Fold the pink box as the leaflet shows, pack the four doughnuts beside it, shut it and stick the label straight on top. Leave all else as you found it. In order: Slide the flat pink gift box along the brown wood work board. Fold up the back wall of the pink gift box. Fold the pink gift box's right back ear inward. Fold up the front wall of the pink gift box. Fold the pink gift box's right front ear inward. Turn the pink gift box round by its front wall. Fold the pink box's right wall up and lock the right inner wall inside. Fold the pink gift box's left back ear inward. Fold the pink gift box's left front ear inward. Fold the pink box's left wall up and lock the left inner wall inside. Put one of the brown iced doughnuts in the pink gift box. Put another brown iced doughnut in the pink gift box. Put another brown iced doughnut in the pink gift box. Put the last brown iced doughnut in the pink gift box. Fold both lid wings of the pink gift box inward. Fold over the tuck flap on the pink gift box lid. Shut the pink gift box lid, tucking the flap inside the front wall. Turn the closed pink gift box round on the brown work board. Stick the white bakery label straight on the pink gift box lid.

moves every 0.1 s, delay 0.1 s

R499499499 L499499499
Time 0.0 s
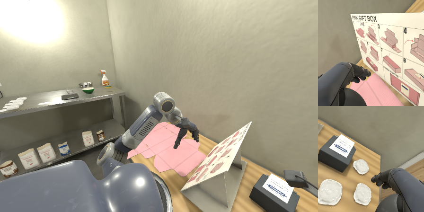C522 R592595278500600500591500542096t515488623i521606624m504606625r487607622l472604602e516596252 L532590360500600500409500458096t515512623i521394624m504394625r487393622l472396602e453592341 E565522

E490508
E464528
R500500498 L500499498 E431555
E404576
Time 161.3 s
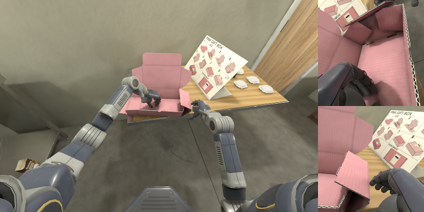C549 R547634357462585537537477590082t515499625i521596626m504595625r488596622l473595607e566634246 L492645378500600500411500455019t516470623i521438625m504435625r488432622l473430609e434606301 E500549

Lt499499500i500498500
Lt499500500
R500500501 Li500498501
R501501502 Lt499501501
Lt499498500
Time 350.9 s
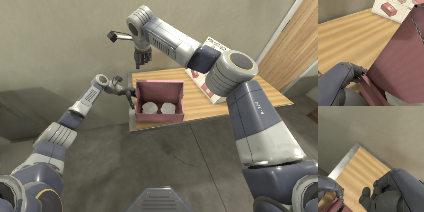C549 R479582381501599490484510598000t535553612i520535584m506538576r490534564l478537556e546545315 L468635375555575462461483410096t515512623i521394624m504394625r487393622l472396602e411597296 E500549

Rt483446507i502560529m499560540r496563552l493551549
Rt488466498i500544502m499541513r497564524l493567527
Ri499519496r500537503l496552501
Rt497493498m500512499r501516498l500518495
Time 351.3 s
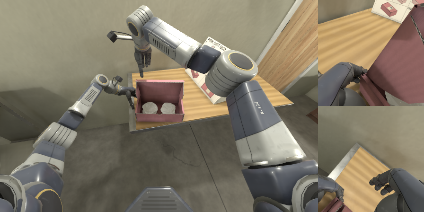C549 R479582381501599490484510598091t517492624i522600626m504596626r487598624l472591609e545545315 L468635375555575462461483410096t515512623i521394624m504394625r487393622l472396602e411597296 E500549

Ri500505498l500508496
hold
Rt500501500i500501500m500499500r500499499l499500500
R502504496t500509501i500492500m500489500r500490500l500491504
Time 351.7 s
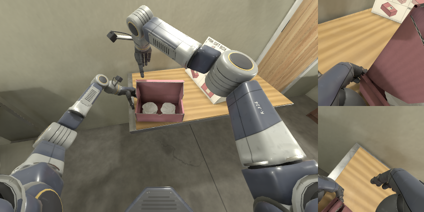C549 R479582381501599490484510598096t515488623i521602626m504606625r488606622l472603603e545545315 L468635375555575462461483410096t515512623i521394624m504394625r487393622l472396602e411597296 E500549

R503510493500501500500t500514501i500491500m500489500r500489500l500492504 L501499499
R504512488t500515501i500490500m500489500r500488500l501494503
R503512482t500511500i500491500m500489500r500489500l501492503
R502512479t500508501i500496500m500497500r500493500l501494502e514504501
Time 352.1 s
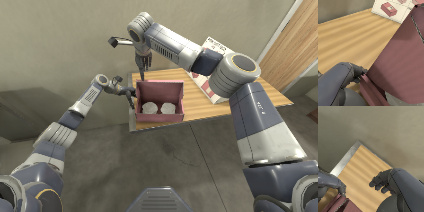C549 R480586378501599490485510598074t515503625i521591626m504593626r488593622l472594607e549547316 L468635375555575462461483410096t515512623i521394624m504394625r487393622l472396602e411597296 E500549

R501512479t501524498i500487499m500493499r500495500l500495501e510501501
R500514476t502539492i500480498m500489498
R501518472t500496500i500501500m500497500
R502522472t499479501i500509500
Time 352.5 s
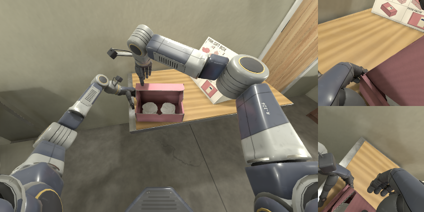C549 R479592368501599490485510598030t516533621i521573625m504581624r488586622l472588609e555548316 L468635376555575462461483410096t515512623i521394624m504394625r487393622l472396602e411597296 E500549

R502524474t499477503i500503500m500497501r500491500l500496501
R501522480503500500500t499482499i500502500m500501500r500499500l500499500
R501518487507500501500t500488499m500501500
R501515491510500502500e510503499
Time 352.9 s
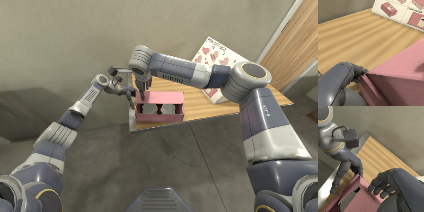C549 R480602359501600493485507599062t515505624i521582625m504583625r488582622l472586609e559553316 L468635376555575462461483410096t515512623i521394624m504394625r487393622l472396602e411597296 E500549

R501515491510500502500i500499500m500498500r500498500l500498500
R501511493511500502500t500505501
R502507497511500502500t500507501r500498500
R502504499511500502500t500508501
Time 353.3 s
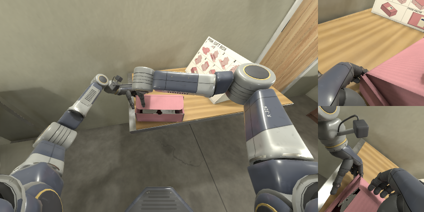C549 R480607356498600509485491598067t515501624i521582626m504582625r488582622l472584609e563554316 L468635376555575462461483410096t515512623i521394624m504394625r487393622l472396602e411597296 E500549

R502503500512500502500t500508500i500498500m500498500r500498500l500498500
R502503500512500502500t500505500i500499500m500499500r500497500l500497500
R502502501512500502500t501516500i500492499m500496499
R502502502512500501500t502532496i500483497m500491498
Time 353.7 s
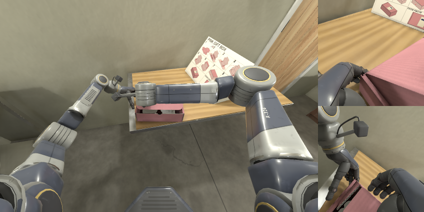C549 R480608357495597526485474595060t515506624i521581626m504581625r488580622l472582609e565555316 L468635376555575462461483410096t515512623i521394624m504394625r487393622l472396602e411597296 E500549

R501503502512500501500t504545489i499477495m500487497r500494500l500494500e499502501
R501503502511500502500t502532492i499482496m500492498 Le503499502
R502503502510500502500t501519494i499482496m500490499r500490500l500491500e498505500
R502504502510500501500t499506499i500485497m500492500r500488500l500489500
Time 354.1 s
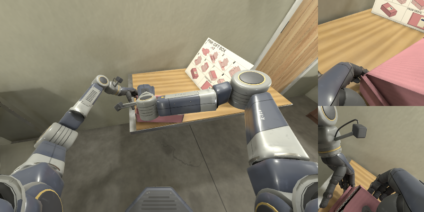C549 R480609358493591541486458590021t517534621i520570624m504569623r488574622l472576609e565558316 L468636376554575462461483410096t515512623i521394624m504394625r487393622l472396602e411597296 E500549

R502502503510500501500t499502500i500489499m500495501r500491500
R503508500510500501500t500502500i500498500m500501500r500501500l500501500
R504514495511501501500t501502499i500504500m500505499r500509500l500508500
R503518492509501501500t500501499i500505499m500505499r500509500l500509500 L501500500
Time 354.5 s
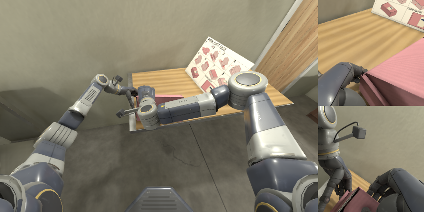C549 R480610359491583554487445582019t517532622i521566624m504565623r488567622l472569609e564560317 L468635376555575462461483410096t515512623i521394624m504394625r487393622l472396602e411597296 E500549

R502519493505501501500l500505500e493514500
R502517494500500500500e497507500
R502514495495500499500
R501512496492501498500
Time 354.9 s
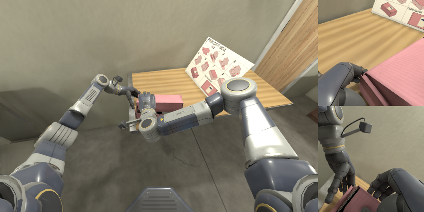C549 R480617355490581558487441580026t517530621i521572624m504570622r488574622l472576609e562565317 L468635376555575462461483410096t515512623i521394624m504394625r487393622l472396602e411597296 E500549

R501510497492501498500t499504499
R501507498494501498500t499506499i500498501
Rt499508498
Rm500497500
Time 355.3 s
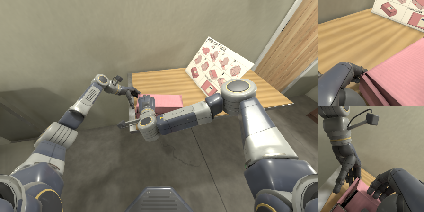C549 R480621353492586550487449585028t517529622i521572624m504571623r488574622l472576609e562566316 L468635376555575462461483410096t515512623i521394624m504394625r487393622l472396602e411597296 E500549

Rt499508498
Rt500506498i499500499m500498500r500502500l500502500
R506501501497501499500i499501499m501500500r500503500l500503500
R511501500493502499500
R515501500490502499500
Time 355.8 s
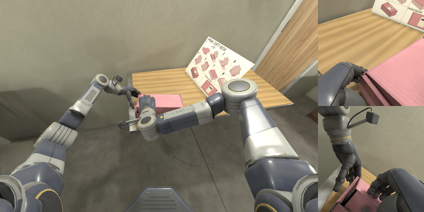C549 R481621352492587548487452587027t517531621i520573624m505573623r488576622l472578609e563566316 L468635376555575462461483410096t515512623i521394624m504394625r487393622l472396602e412597296 E500549

R516500500490503498500t499503499e513493498
R513503498489502498500t497492502i501505501m499503501r500503500l500503500e509494498
R507506496489501498500t497490503i501504501m499502501r500499500l501500500e505498499
R502509495488500498500t498482503i501508501m499509501r500504500l501504500e503499500
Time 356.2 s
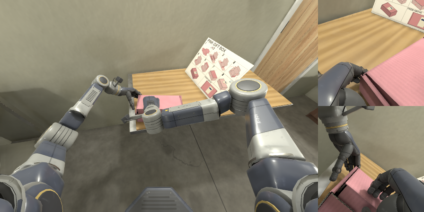C549 R486623351495594534489466593031t516529622i520575624m505575624r488578622l472580609e567565316 L468636376555575462461483410096t515512623i521394624m504394625r487393622l472396602e412598296 E500549

R501509496488500499500t500491502i501500501m499504502r500499500l500499500
R501508497490500499500t500490501i500504501m499509502r500505500l500504500
R501508497492500499500t500494500m499508501
R500505498495500499500t500495500i500503500 L490497503
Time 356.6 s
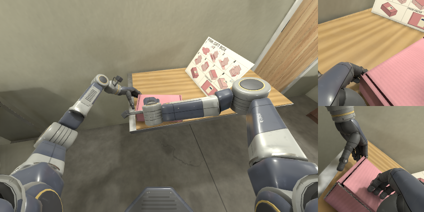C549 R487626349497598519488481597051t515515624i521580626m504583626r488581622l472583610e568564315 L468635376555575462461483410096t515512623i521394624m504394625r487393622l472396602e411598296 E500549

R501504499 L476495509
Rm501500500 L471489507502499503500
Rm501497500 L475483500505498508500
R500492499i500501500m501496500 L473475493507497512500
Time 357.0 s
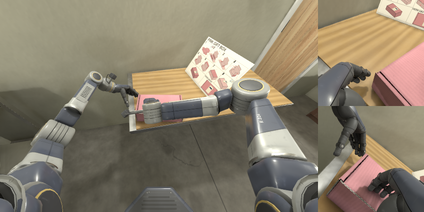C549 R487628349498599516488484598058t515512624i521581626m504587625r488583622l472585609e568565315 L458632378552577464462483409096t515512623i521394624m504394625r487393622l472396602e410595297 E500549

R500480499m500496500 L469469489507497512500e472487485
R503472498499500500500m500497500 L473469478507497512500
R508471497498500500500 L482473465506497512500
R522477493497499500500e523484494 L496481455506497512500e485501483
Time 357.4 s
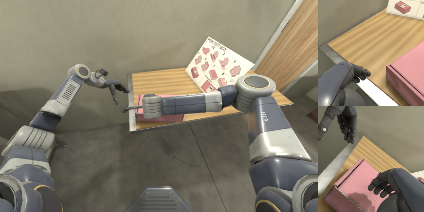C549 R487619348498599515488485598056t515511624i521582626m504583626r488583622l472585609e569562315 L446621372539589476470487406096t515512623i521394624m504394625r487393622l472396602e398591289 E500549

R539486487497499500500e538485488 L507487450506498512500e480506467
R549493484497499500500e548491481 L514492448507498512500e482505468
R551497483497499500500e549496476 L516494447507498512500e487504473
R551498483497499499500e549496471 L516493448506497512500e490503478
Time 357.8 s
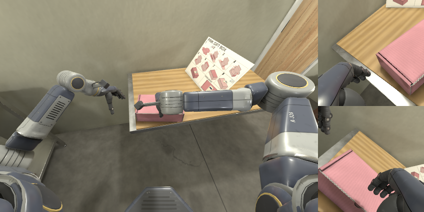C549 R504614343498599510487489599056t515511624i521582626m504582626r488583622l472585609e584556310 L447616351522597487476492403096t515512623i521394624m504394625r487393622l472396602e389593275 E500549

R550499483497499499500e548495466 L516494449506497511500e493500484
R550499484497499499500e547494460 L514495456506498512500
R551499483496499499500e544496454 L511497466506498512500
R551499483497499499500e540495449 L507498480504498508500
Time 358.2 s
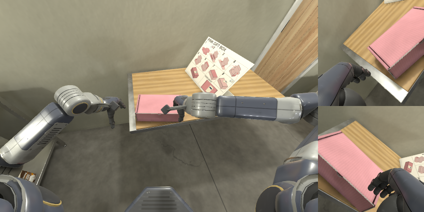C549 R526613336499600506485494599056t515511624i521582626m504582626r488583622l472585609e605554295 L452613332505600498481499402096t515512623i521394624m504394625r487393622l472396602e385593267 E500549

R550499484497499500500e535494444
R543499486497499500500e527494448 L501499498500501501500
R532499489497500499500e516493462 L500500499
R518499494498500499500
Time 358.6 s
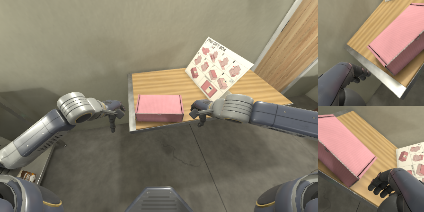C549 R545613330499600502483498599056t515511624i521582626m504582626r488583622l472585609e621552272 L453613329500600500482500402096t515512623i521394624m504394625r487393622l472396602e384593268 E500549

R507500498
hold
hold
hold
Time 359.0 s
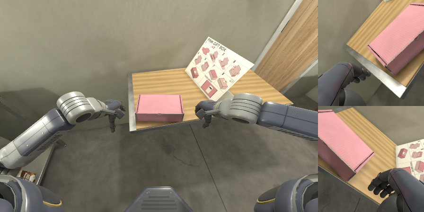C549 R549613329500600500483500599056t515511624i521582626m504582626r488583622l472585609e623551266 L453613329500600500482500402096t515512623i521394624m504394625r487393622l472396602e384592268 E500549

B500496504
B499487513
B498475526
B497463538
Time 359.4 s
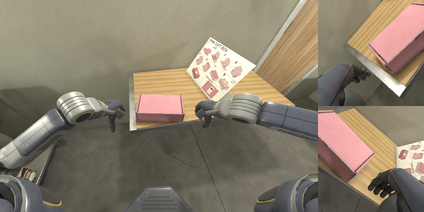C549 R549613328500600500483500599056t515511624i521582626m504582626r488583622l472585609e624551265 L454614329500600500482500402096t515512623i521394624m504394625r487393622l472396602e385592269 E500549

B497453548
B497446556
B497441562
B497437565
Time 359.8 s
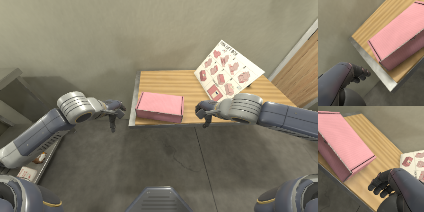C549 R549613329500600500483500599056t515511624i521582626m504582626r488583622l472585609e621551264 L453613329500600500482500402096t515512623i521394624m504394625r487393622l472396602e383592272 E500549

B498435567
B498436567
B498439563
B497445557
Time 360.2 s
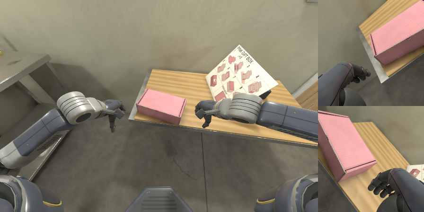C549 R548613329500600500483500599056t515511624i521582626m504582626r488583622l472585609e620551264 L453613329500600500482500402096t515512623i521394624m504394625r487393622l472396602e382592271 E500549

R498499499 B497452550
B498462541
B498472530
B499483518
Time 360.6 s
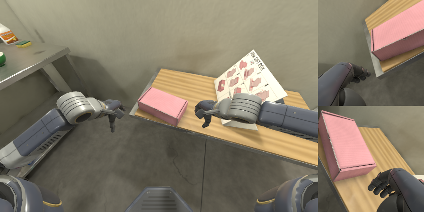C549 R548613329499600500483500599056t515511624i521582626m504582626r488583622l472585609e621551266 L453613329500600500482500402096t515512623i521394624m504394625r487393622l472396602e382592269 E500549

hold
hold
hold
hold
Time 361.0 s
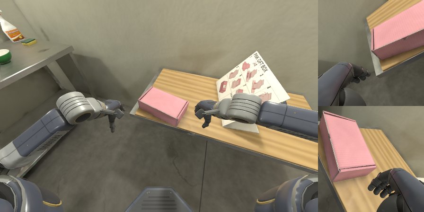C549 R548613329500600500483500599056t515511624i521582626m504582626r488583622l472585609e623550267 L453613329500600500482500402096t515512623i521394624m504394625r487393622l472396602e384592267 E500549

hold
R490507495506502500500t500502500i500499500m500498500r500498500l500499500
R475514493512505500500t500510500i500490500m500490500r500490500l500491500
R461518497515506501500t500512500i500488500m500488500r500488500l500489500
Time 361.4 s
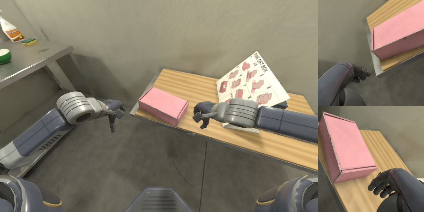C549 R545615328500600506485494599054t515512624i521582626m504581626r488582622l472583609e622552268 L453613329500600500482500402096t515512623i521394624m504394625r487393622l472396602e384592268 E500549

R453520503515506501500t500511500i500488500m500487500r500488499l500490500
R449522507515506501500t500510500i500487500m500487500r500487499l500489500e452548562
R450523510516506501500t500510500i500494500m500494500r500494500l500490500e443544554
R454527510516505501500t500505500i500494500m500495500r500495500l500495500e441542539
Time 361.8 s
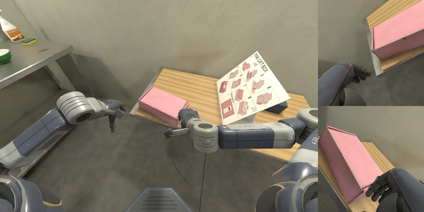C549 R525624330500596528495472596023t515526624i521565626m504564626r488565621l472569610e608572291 L453613329500600500482500402096t515512623i521394624m504394625r487393622l472396602e384592268 E500549

R461531508515505501500t500504500r500497500l500497500e445540525
R477531504515506501500t500503499i500496499m500497499e459534512
R492527500514505501500t501514496i500491497m500495498e474526502
R499516498509503501500t500501500i500499500m500500499e488514499
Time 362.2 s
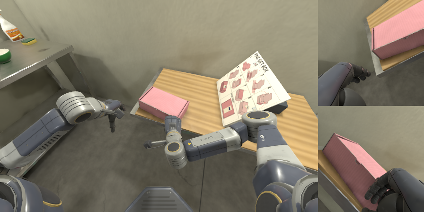C549 R512637334502588548503452587013t515533624i521560625m504561625r488562621l472564610e586589303 L453613329500600500482500402096t515512623i521394624m504394625r487393622l472396602e385592268 E500549

Ri500502501m500501500
Rm500502501
hold
Ri500501500
hold
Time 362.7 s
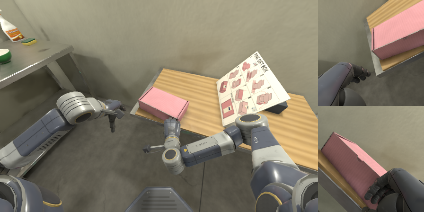C549 R512640334503585553505447585013t515533624i521560625m504561625r488561621l472564610e583592303 L453613329500600500482500402096t515512623i521394624m504394625r487393622l472396602e385592268 E500549

hold
R500499500
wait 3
R506499507
R513499515t500498500i500502500m500502500r500502500l500502500
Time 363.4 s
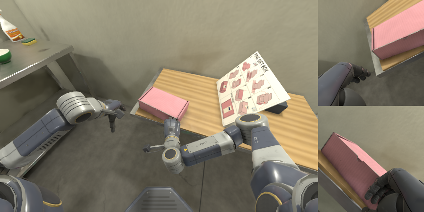C549 R512640334503585553505447585013t515533624i521561625m504561625r488561621l472564610e583592303 L453613329500600500482500402096t515512623i521394624m504394625r487393622l472396602e385592268 E500549

R523499518498499500500
R532499519496498500500t500497500i500503500m500504500r500506501l500503500e535474490
R535498520495498500500e536469488
R534498522494498500500t500496500i500504500m500503500r499507501l501503500e533469486
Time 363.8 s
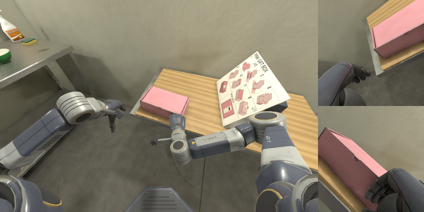C549 R521640342502586550504450586017t515531624i521563625m504563625r488562621l472566610e593585300 L453613329500600500482500402096t515512623i521394624m504394625r487393622l472396602e385592268 E500549

R532498524494498500500i500503500m500502500r499507500e529470486
R530498526495498501500t500496500i500504500m500503500r499508500l500504500e523472487
R527497529495498501500e516474490
R525498531494498500500t500497500i500503500m500504500r500506500l500504500e509474495
